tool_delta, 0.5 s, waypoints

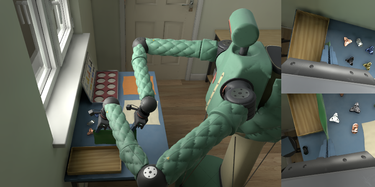R -22 1061 993, -42 91 -2, -4 0 100, 3. L -221 1060 982, -42 91 -2, -6 0 100, 3. Base. Camera 1217, 1 63 78, 100 -2 0

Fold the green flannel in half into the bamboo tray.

R557500526500500500497 L557501527500500500497
